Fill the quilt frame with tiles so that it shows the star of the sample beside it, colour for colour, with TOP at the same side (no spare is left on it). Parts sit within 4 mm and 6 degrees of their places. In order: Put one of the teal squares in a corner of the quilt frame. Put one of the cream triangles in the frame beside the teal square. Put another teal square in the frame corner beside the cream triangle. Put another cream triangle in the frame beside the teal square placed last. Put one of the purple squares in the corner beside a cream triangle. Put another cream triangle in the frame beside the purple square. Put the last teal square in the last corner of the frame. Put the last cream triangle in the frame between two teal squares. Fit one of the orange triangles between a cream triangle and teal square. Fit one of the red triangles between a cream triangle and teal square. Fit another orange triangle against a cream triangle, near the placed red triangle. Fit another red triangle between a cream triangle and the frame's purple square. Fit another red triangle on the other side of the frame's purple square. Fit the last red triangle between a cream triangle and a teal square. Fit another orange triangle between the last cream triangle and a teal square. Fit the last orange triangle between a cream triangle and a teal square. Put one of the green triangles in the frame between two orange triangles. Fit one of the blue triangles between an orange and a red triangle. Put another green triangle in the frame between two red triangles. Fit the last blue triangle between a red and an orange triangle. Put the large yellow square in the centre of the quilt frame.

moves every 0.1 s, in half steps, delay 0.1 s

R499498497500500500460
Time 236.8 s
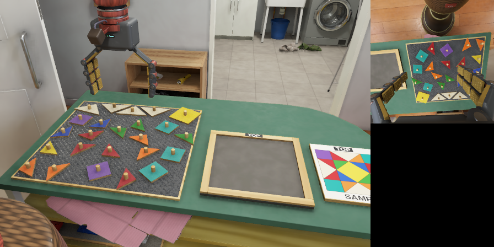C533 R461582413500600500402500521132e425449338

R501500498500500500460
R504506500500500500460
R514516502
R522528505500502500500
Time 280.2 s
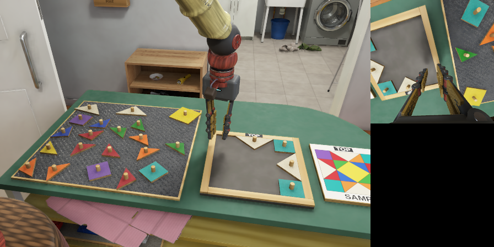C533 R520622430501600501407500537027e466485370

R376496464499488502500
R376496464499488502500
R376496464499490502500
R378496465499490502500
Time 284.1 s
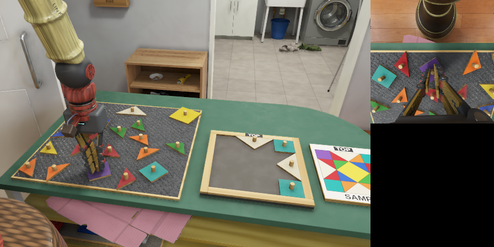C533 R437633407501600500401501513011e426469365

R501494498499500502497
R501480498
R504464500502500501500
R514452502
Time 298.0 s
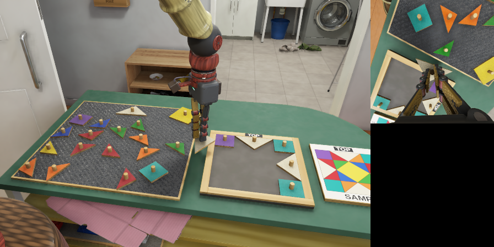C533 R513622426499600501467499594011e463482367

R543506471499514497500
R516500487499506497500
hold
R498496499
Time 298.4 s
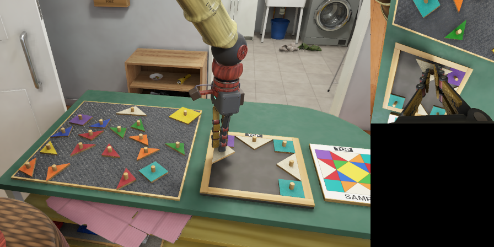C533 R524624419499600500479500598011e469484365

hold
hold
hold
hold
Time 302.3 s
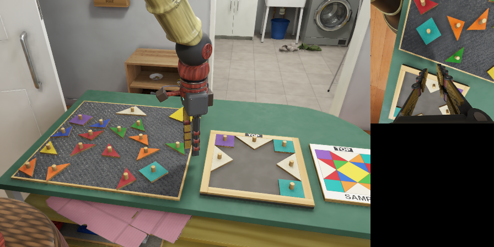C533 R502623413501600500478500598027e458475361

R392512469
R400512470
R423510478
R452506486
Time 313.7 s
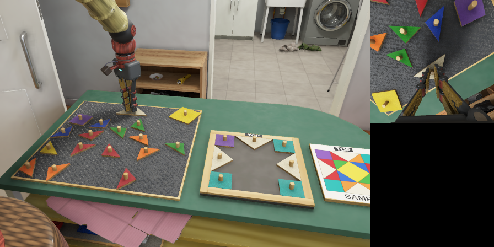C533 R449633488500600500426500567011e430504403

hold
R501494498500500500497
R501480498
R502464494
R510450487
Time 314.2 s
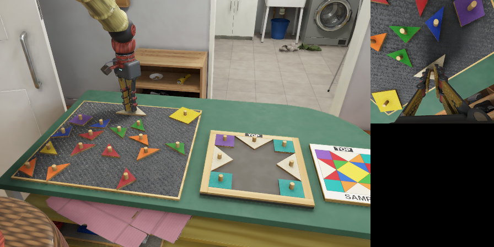C533 R449632488500600500426501567011e430503402

R522446475
R543456455
R564470436
R581484417499502502500
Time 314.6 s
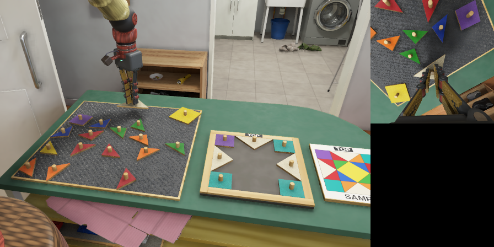C533 R453622483501600500426500567010e432495397

R589492410
R591496404
R591498404
R590496406
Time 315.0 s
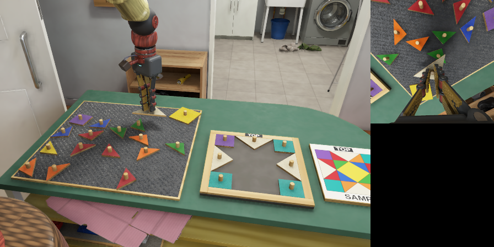C533 R471621465499600500426499567010e441487387

R590496406498502499500
R590496406
R590498406
R589498405
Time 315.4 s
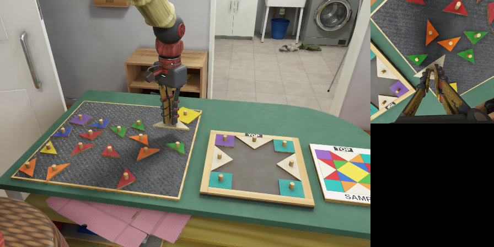C533 R490621446499600500427499568010e451482377

R588496407
R588496407499502497500
R588496407
R588496407
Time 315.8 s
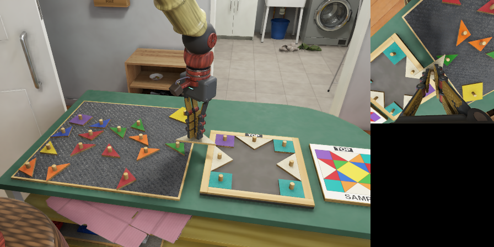C533 R509621426499600500427499569010e460480367

R588498407
R589504405
R588510407
R582512415498502499500
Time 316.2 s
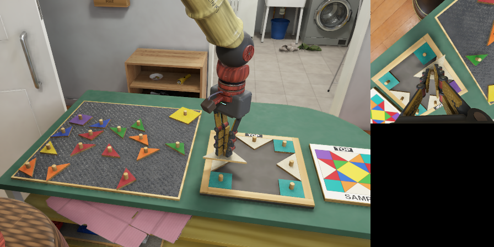C533 R528622406500600500428499569010e470480357

R569510425
R546506448
R523502473
R506500492
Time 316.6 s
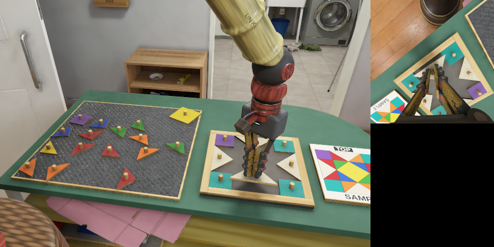C533 R544624391499600500428499569010e479484350

hold
R498496499501500498500
hold
hold
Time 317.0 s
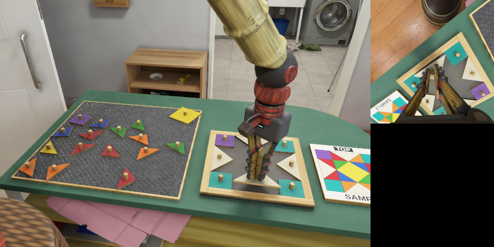C533 R545625390500600500428500569010e479484350

hold
hold
R496496500
R493496501
hold
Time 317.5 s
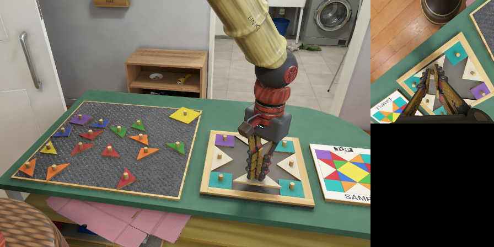C533 R545625390500600500428500569010e479484350

hold
hold
R499508497500498500500
R499518497500494500500
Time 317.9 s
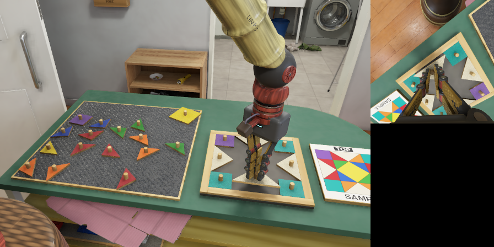C533 R544625390500600500428500569010e479484350

R499520497
R499512497
R496504498
R496500498
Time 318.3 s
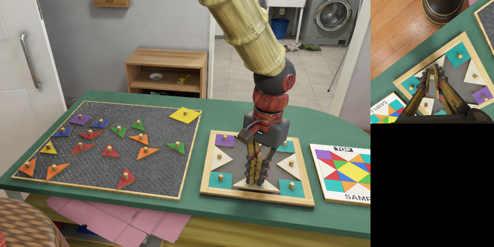C533 R544629390500600500426500568010e481486351

hold
hold
R498498499
R496502498
R496504498
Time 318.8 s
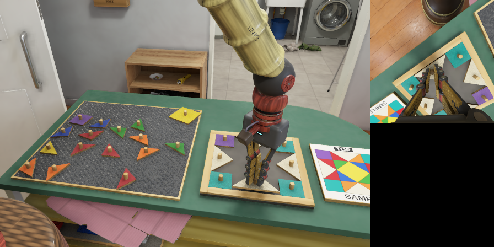C533 R544630390500600500426500568010e481487351

R497506497
R499506497
R497506497
R497504497
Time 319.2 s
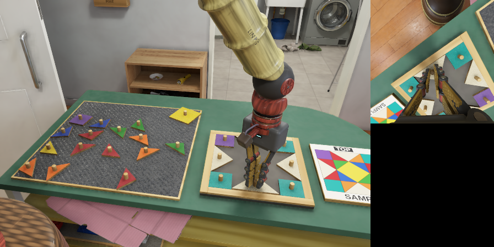C533 R544632390500600500426500568010e481488351

hold
hold
hold
R497498497500500500516
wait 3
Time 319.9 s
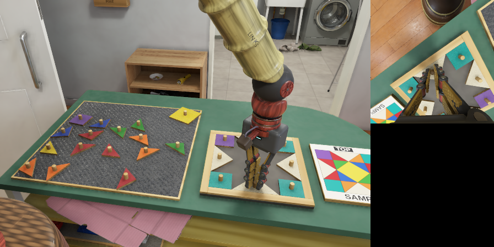C533 R544632390500600500426500567010e482488351

hold
hold
hold
hold
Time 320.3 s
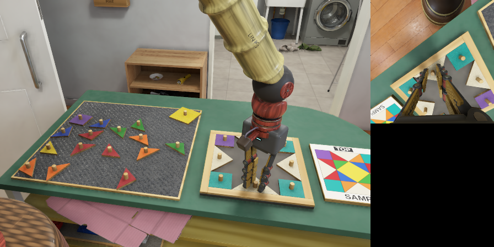C533 R544633389500600500426500568026e482488351

R497488501
R498474499
R491462501
R478456499500502500500
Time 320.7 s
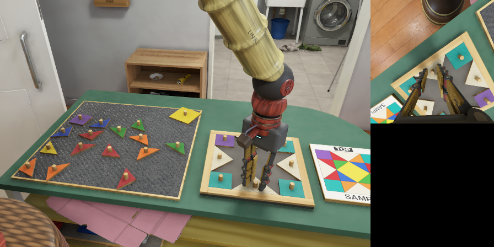C533 R544631390500600500426500567026e481487351

R453458504500504500500
R423466508500506500500
R394480513500508500500
R378490515500508500500
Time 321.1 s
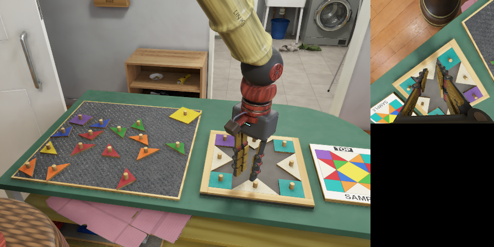C533 R535623391500600500428500569026e473479350

R369496516499508502500
R369496516499510502500
R367496515499510502500
R367496515501508503500
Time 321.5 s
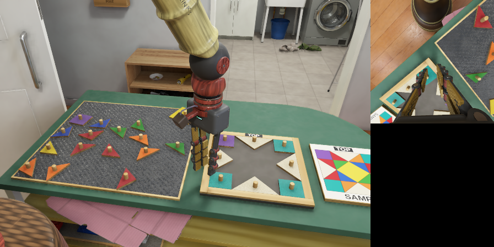C533 R509622394501600500433501574026e459472351

R367496515501508503500
R367498515501510503500
R367498515501510503500
R367496515502510501500
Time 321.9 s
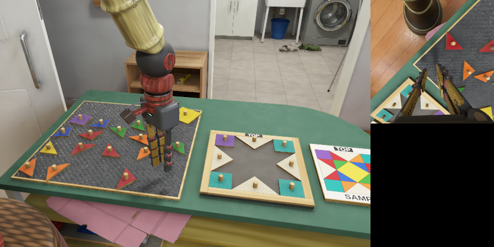C533 R481622398501600500438501578026e445466352

R367496515499508502500
R367498517499508502500
R368498518501510503500
R369500516501510503500
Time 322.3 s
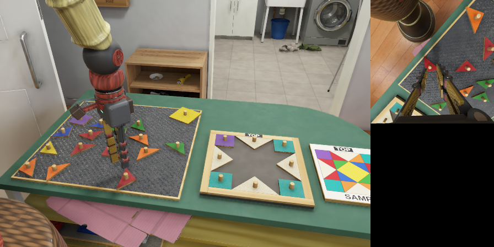C533 R453622401502600499443501582026e431463353

R369502516501510503500
R369508516501510503500
R376512516500508504500
R384514516500508504500
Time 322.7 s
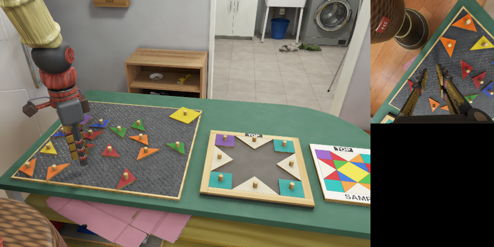C533 R426623405502600500450501586027e417463355

R410512512
R445508507503504503500
R477504503
hold
